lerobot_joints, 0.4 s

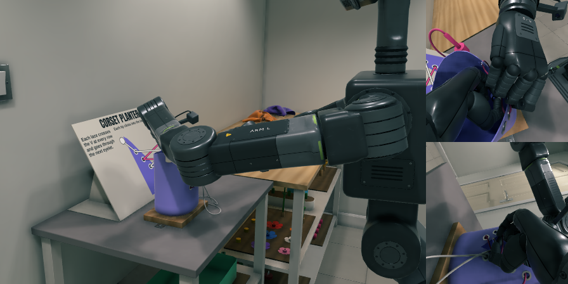R joints 60 41 -75 115 30 -26 -5, 491 11 118, 68 28 -68, 0 92 38, 6, tips 17 32 107, 18 62 107, 7 44 70, -10 41 63, -22 40 57. L joints 79 13 -70 62 95 -86 -37, 512 9 107, -23 18 -96, -2 98 19, 0, tips 17 -36 106, 19 -53 108, 7 -44 64, -10 -41 57, -22 -41 52. Torso joints 272. Base. Camera 13 965 500, 39 -89 -25, -92 -40 1
{"right_j1.pos": 60.4, "right_j2.pos": 40.6, "right_j3.pos": -75.2, "right_j4.pos": 114.8, "right_j5.pos": 30.4, "right_j6.pos": -26.2, "right_j7.pos": -4.9, "right_grip.pos": 6, "right_thumb_x.pos": 17.3, "right_thumb_y.pos": 31.9, "right_thumb_z.pos": 106.7, "right_index_x.pos": 17.9, "right_index_y.pos": 61.6, "right_index_z.pos": 107.3, "right_middle_x.pos": 6.7, "right_middle_y.pos": 44.1, "right_middle_z.pos": 70.4, "right_ring_x.pos": -9.5, "right_ring_y.pos": 40.8, "right_ring_z.pos": 62.6, "right_little_x.pos": -21.6, "right_little_y.pos": 40.1, "right_little_z.pos": 56.9, "left_j1.pos": 78.8, "left_j2.pos": 12.8, "left_j3.pos": -69.5, "left_j4.pos": 62.0, "left_j5.pos": 95.2, "left_j6.pos": -85.8, "left_j7.pos": -37.4, "left_grip.pos": 0, "left_thumb_x.pos": 17.3, "left_thumb_y.pos": -36.3, "left_thumb_z.pos": 106.3, "left_index_x.pos": 18.9, "left_index_y.pos": -52.8, "left_index_z.pos": 108.3, "left_middle_x.pos": 6.7, "left_middle_y.pos": -43.6, "left_middle_z.pos": 64.4, "left_ring_x.pos": -9.9, "left_ring_y.pos": -40.7, "left_ring_z.pos": 57.4, "left_little_x.pos": -21.6, "left_little_y.pos": -40.7, "left_little_z.pos": 52.3, "t1.pos": 271.9, "forward.pos": 0.0, "left.pos": 0.0, "turn_left.pos": 0.0}

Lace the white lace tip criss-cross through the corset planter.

{"right_j1.pos": 59.7, "right_j2.pos": 42.0, "right_j3.pos": -74.1, "right_j4.pos": 118.4, "right_j5.pos": 29.7, "right_j6.pos": -28.3, "right_j7.pos": -3.9, "right_grip.pos": 8, "right_thumb_x.pos": 17.3, "right_thumb_y.pos": 31.3, "right_thumb_z.pos": 106.8, "right_index_x.pos": 17.3, "right_index_y.pos": 62.4, "right_index_z.pos": 107.2, "right_middle_x.pos": 6.3, "right_middle_y.pos": 44.0, "right_middle_z.pos": 73.6, "right_ring_x.pos": -9.5, "right_ring_y.pos": 40.8, "right_ring_z.pos": 65.5, "right_little_x.pos": -21.5, "right_little_y.pos": 40.2, "right_little_z.pos": 58.0, "left_j1.pos": 78.8, "left_j2.pos": 12.8, "left_j3.pos": -69.5, "left_j4.pos": 62.0, "left_j5.pos": 95.2, "left_j6.pos": -85.8, "left_j7.pos": -37.3, "left_grip.pos": 0, "left_thumb_x.pos": 17.5, "left_thumb_y.pos": -41.3, "left_thumb_z.pos": 104.0, "left_index_x.pos": 19.3, "left_index_y.pos": -48.2, "left_index_z.pos": 105.8, "left_middle_x.pos": 6.7, "left_middle_y.pos": -44.6, "left_middle_z.pos": 62.9, "left_ring_x.pos": -9.8, "left_ring_y.pos": -42.3, "left_ring_z.pos": 55.9, "left_little_x.pos": -21.6, "left_little_y.pos": -41.7, "left_little_z.pos": 50.6, "t1.pos": 271.9, "forward.pos": 0.0, "left.pos": 0.0, "turn_left.pos": 0.0}
